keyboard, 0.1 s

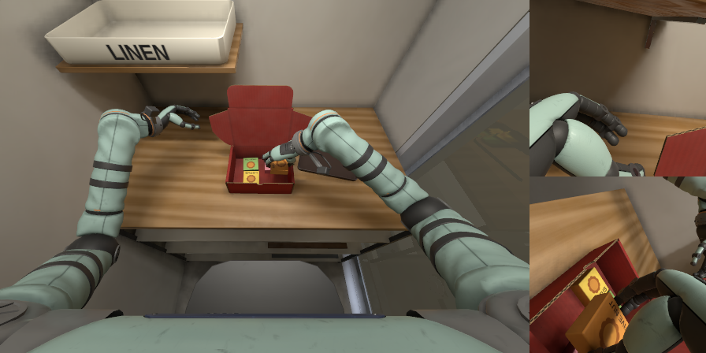R 46 458 339, 1 96 27, -100 1 3, 51, tips 13 7 105, 18 71 105, 3 71 105. L -217 390 455, 79 57 21, 25 0 -97, 32, tips 13 -17 104, 18 -61 105, 3 -61 105. Base. Head 0 52. Camera 1389, 0 84 54, 100 0 0

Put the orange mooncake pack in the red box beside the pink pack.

R> a3 x15
